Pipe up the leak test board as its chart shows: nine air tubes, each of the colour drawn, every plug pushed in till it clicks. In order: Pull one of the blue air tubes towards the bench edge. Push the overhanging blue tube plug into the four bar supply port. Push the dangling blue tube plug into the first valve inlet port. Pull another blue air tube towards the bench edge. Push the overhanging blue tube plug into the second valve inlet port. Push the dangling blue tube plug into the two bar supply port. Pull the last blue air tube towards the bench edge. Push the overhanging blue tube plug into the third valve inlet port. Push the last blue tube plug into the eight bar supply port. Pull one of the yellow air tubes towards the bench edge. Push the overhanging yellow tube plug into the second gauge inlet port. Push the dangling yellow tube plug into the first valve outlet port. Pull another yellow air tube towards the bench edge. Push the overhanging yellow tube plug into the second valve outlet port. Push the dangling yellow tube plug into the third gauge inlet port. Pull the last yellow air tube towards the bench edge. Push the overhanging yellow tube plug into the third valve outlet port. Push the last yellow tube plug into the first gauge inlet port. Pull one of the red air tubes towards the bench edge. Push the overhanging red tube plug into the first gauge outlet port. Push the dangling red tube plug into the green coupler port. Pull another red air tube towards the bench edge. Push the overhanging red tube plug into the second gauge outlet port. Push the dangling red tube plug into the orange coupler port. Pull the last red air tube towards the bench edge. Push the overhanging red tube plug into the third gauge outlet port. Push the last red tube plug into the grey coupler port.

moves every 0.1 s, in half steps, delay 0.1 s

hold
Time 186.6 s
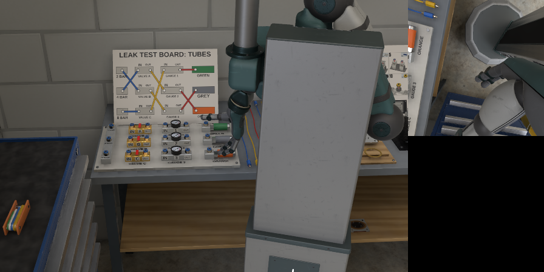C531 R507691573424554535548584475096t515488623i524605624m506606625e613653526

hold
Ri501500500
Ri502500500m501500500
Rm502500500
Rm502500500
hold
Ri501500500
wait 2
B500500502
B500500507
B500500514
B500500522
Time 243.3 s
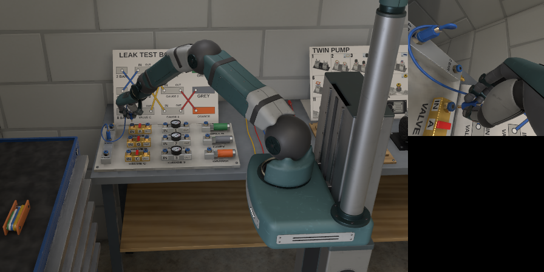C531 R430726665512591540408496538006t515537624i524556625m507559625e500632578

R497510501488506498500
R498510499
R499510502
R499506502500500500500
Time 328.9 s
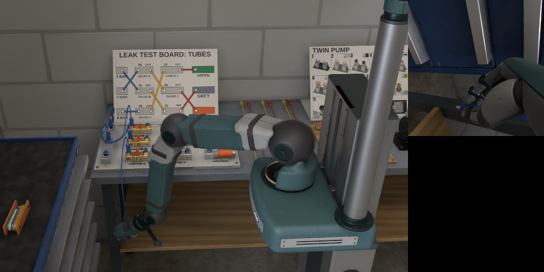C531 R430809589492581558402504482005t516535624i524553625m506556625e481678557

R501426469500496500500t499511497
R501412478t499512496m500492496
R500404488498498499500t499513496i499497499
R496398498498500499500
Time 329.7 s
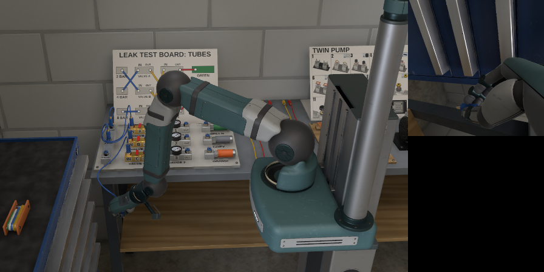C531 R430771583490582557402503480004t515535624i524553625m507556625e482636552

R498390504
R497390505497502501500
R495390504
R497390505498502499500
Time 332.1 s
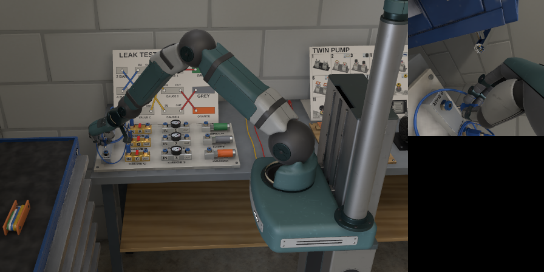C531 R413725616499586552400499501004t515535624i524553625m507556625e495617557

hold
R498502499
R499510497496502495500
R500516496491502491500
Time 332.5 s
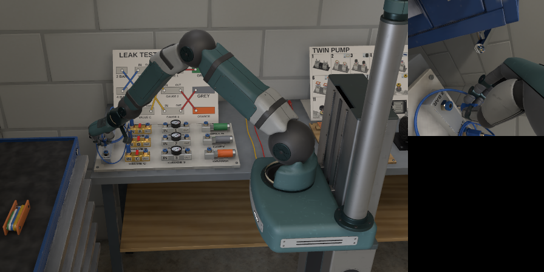C531 R413725616499586552400499501005t515535624i524553625m507556625e495617557

R502516496491502491500
R501510498
R499506502
R497502505
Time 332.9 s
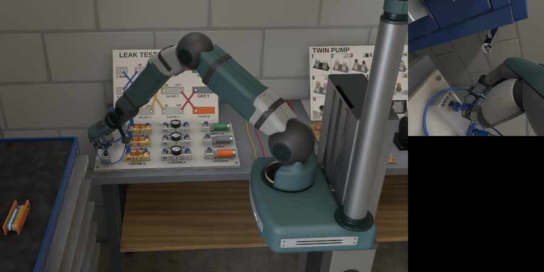C531 R414728616504588547400504502005t515535624i524553625m506556625e494619557

R494502506
R494502506
R496504503
R500506500
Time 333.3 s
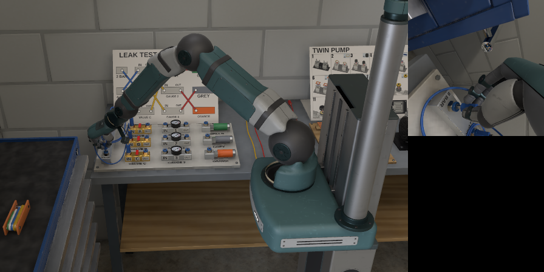C531 R413729617504588547400504502005t514535624i523553625m507557625e493620558

R502508496
R505510496t500512496m499489495
hold
hold
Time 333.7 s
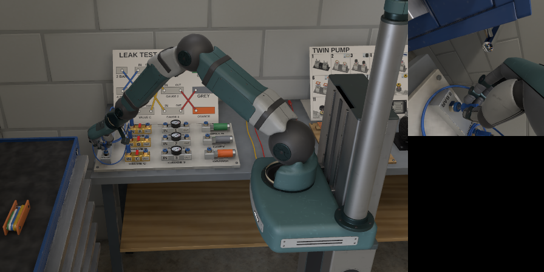C531 R413729616504588548400503502005t514535624i523553625m507557625e493620558

hold
Rt501516494i500497498m499488494
R500506500t502524490i499493497m499484492
Rt503527488i498492496m499483490
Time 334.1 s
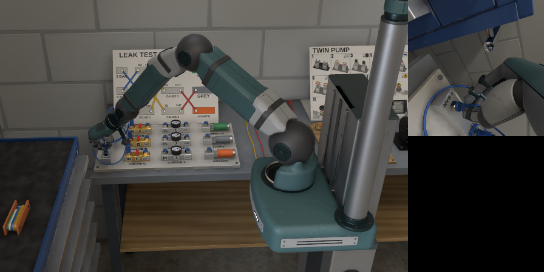C531 R413730616504588548400503502004t514535624i524552624m506557625e493621558

R500510500i498493497m497482490
R503514499i498494498
R502514501
R502520501
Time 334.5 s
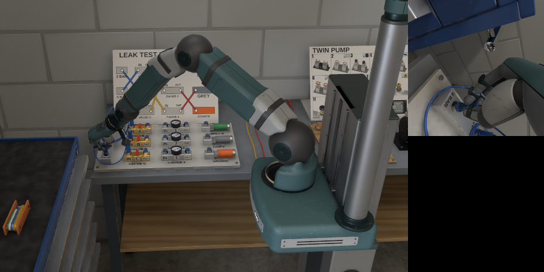C531 R413730616504588548400503502002t515537623i524551624m508557625e493621558

R502524501
R504526502i499497499
R505528503
R504526502
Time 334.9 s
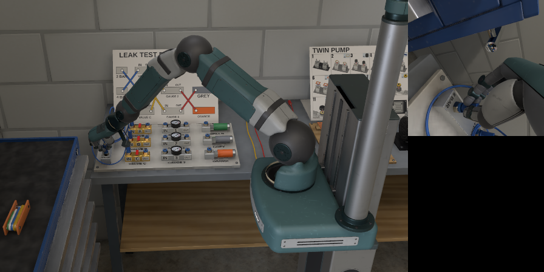C531 R413731616503588548400503502002t514536624i523550624m510557625e493622558

Rt505527488i497492496m496485493
hold
hold
hold
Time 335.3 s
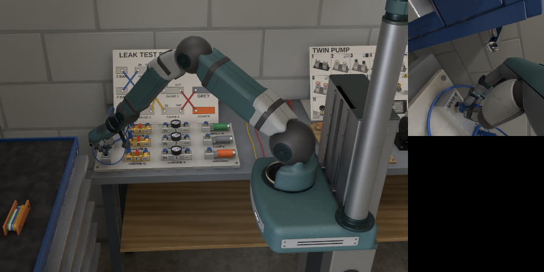C531 R413732616503588548400503502002t513536624i522550624m509557625e493622558

R498502504500500500500
hold
R498504504
hold
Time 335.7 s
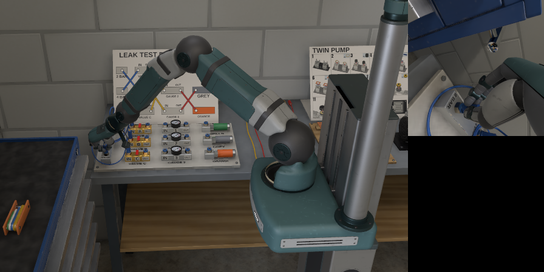C531 R413732616503588548400502502002t513536624i522550624m508558626e493622558

R499500502
hold
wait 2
R500500500
hold
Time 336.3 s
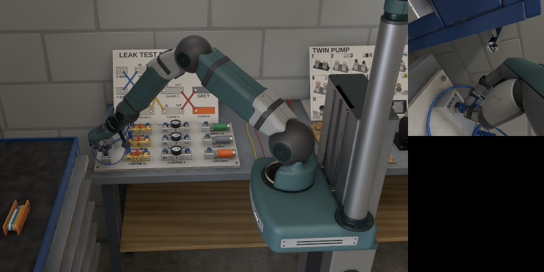C531 R413731616503588548400502502002t513536624i522550624m508558626e493621558

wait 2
Rt505526489i499492496m497484492
Rt502515495i499495498m498491496
Rt500501500i500499500m500499500
Rt500498500i500503500m500502500
Rt500496499i500505500m501504499
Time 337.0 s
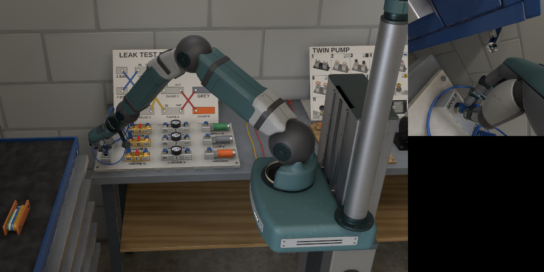C531 R413731615503588548400502501005t512534624i522550624m509559626e493621558

Rt501495500i501510501m500506499
Rt502495500i501512501m499505499
Rt502498501i501508502m498502500
Rt501500501
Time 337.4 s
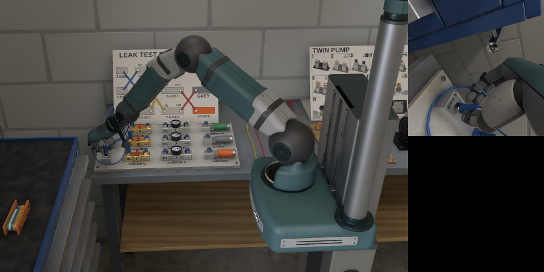C531 R413731615503588548400502501019t514529624i523562625m508564625e493621558

Rt501501500m499499500
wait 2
Rm500499500
hold
R501498498t500496501i500505500m500504500
R503494495498500499500
R501484489500498500500t500496500
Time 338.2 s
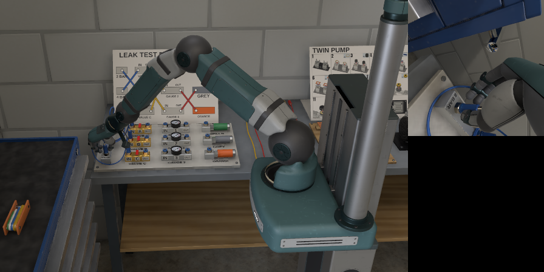C531 R413731615503588548400502501018t515530624i523563626m507564625e493621558

R502466485
R505452482500498500500
R514444483
R530438482
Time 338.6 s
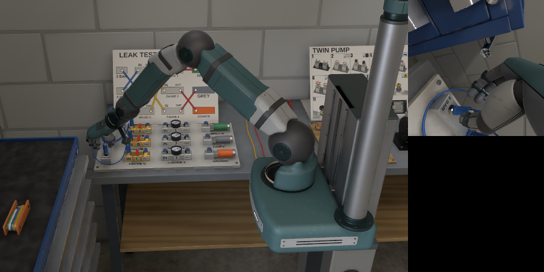C531 R414724612502588548400502500026t515526624i523567626m507567625e496614554

R550426484498504499500
R566424493493510496500
R578434509485518490500
R580452521478522486500
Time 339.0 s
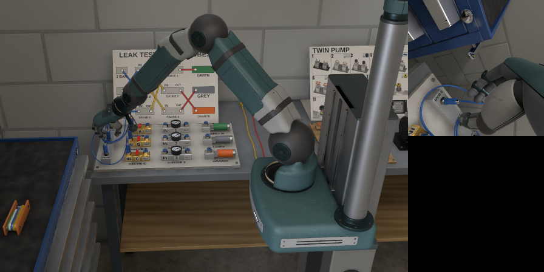C531 R425709609505589545400504504026t515526624i523567626m507567625e507601550

R575466530475526484500
R570476534475528484500
R568482538475528484500
R566486539476528485500
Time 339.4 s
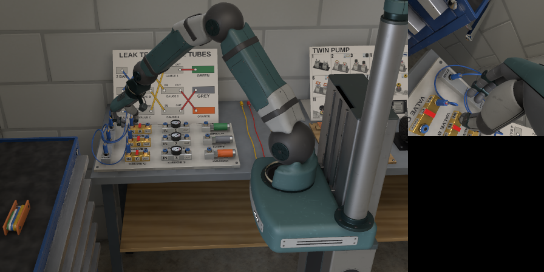C531 R440703614522594527403516521026t515526624i523567626m507567625e513597552

R564486538476530485500
R564486538476530485500
R565486536478530486500
R565486536478530486500
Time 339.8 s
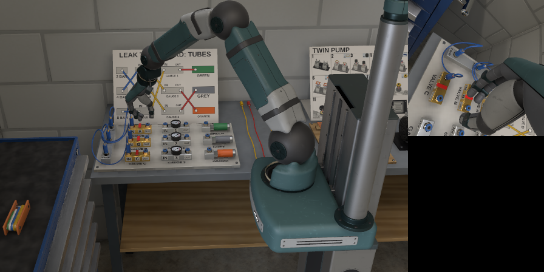C531 R453700621535594506412530536026t515526624i523567626m507567625e516598556

R565486536478530486500
R565488536478530486500
R563490535478530486500
R563488535480528487500
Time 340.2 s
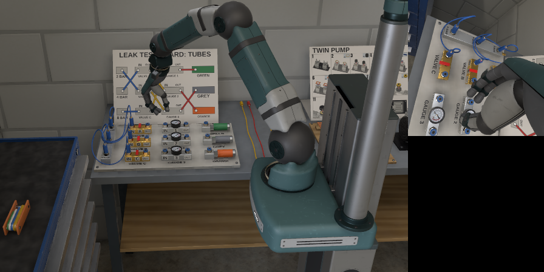C531 R465698626541590486422543546026t515526624i523567626m507567625e518600561

R561488534480528487500
R556488531481526489500
R545492522484522491500
R529496514491514495500
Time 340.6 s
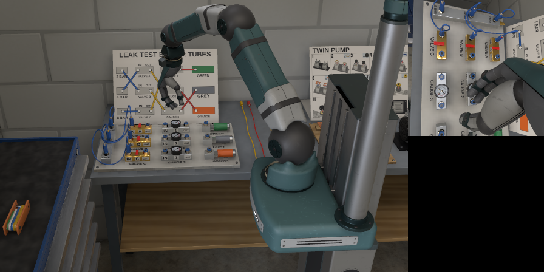C531 R478695632544583465437556553026t515526624i523567626m507567625e521604568

R513498505496506498500
hold
hold
hold
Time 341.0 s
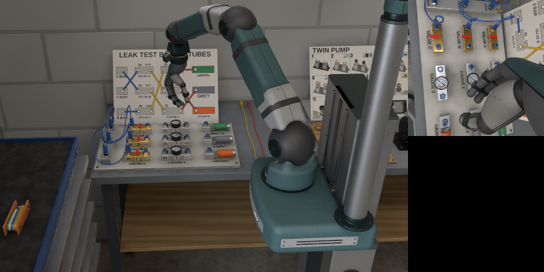C531 R481694633544580459442560555026t515526624i523567626m507567625e522606570

B498500500
B490500500
R500500500 B477500500
B464500500
B453500500
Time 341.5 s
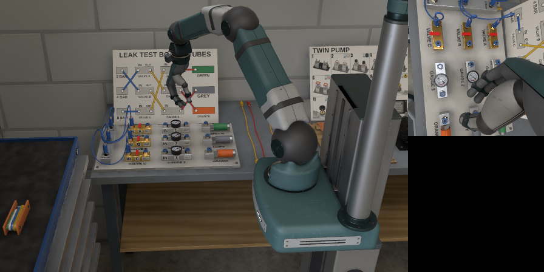C531 R487694633544580459442560555026t515526624i523567626m507567625e530606570

B445500500
B438500500
B433500500
B431500500
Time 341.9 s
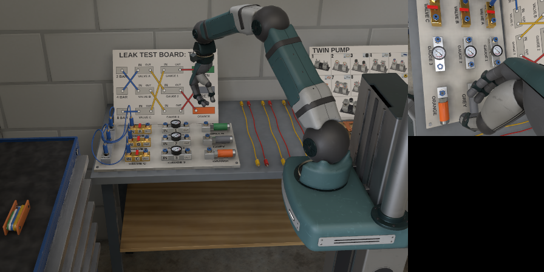C531 R510694635544580459442560555026t515526624i523567626m507567625e554606572

B432500500
B436500500
B443500500
B452500500
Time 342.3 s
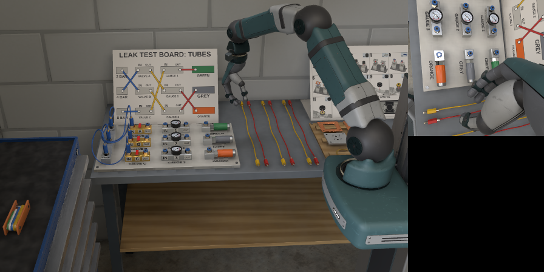C531 R537694637544580459442560555026t515526624i523567626m507567625e580606574

B462500500
B474500500
B488500500
hold
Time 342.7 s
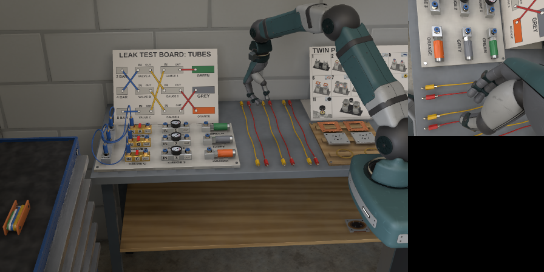C531 R552694638543580459442560555026t515526624i523567626m507567625e592606574

hold
R498522499 B500500500
R500546500
R496578500
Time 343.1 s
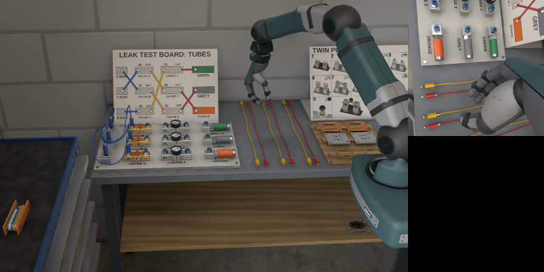C531 R551696638544580459442560555026t515526624i523567626m507567625e591606575

R493600501
R494614499
R496614500
R494612499
